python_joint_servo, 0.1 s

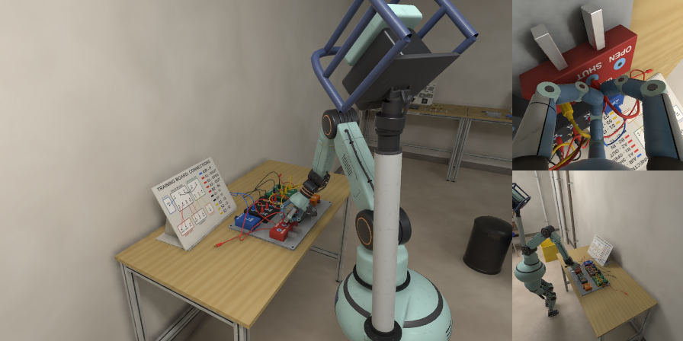R joints 46 39 109 62 48 -143, 416 -240 888, 42 42 -81, 57 58 59, 2, tips 0 -2 125, 12 5 134, -12 5 134. Torso joints 290. Base. Camera -136 878 1661, 49 -78 -39, -85 -53 0
arm.servo_j([0.799, 0.684, 1.900, 1.084, 0.841, -2.491])
arm.gripper.move(0.002)
arm.move_thumb(0.000, -0.002, 0.125)
arm.move_index(0.012, 0.005, 0.134)
arm.move_middle(-0.012, 0.005, 0.134)
torso.move(0.290)
base.move(0.000, 0.000, 0.000)

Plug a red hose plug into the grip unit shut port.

arm.servo_j([0.793, 0.679, 1.902, 1.070, 0.828, -2.474])
arm.gripper.move(0.024)
arm.move_thumb(0.000, -0.021, 0.133)
arm.move_index(0.018, 0.011, 0.132)
arm.move_middle(-0.017, 0.011, 0.132)
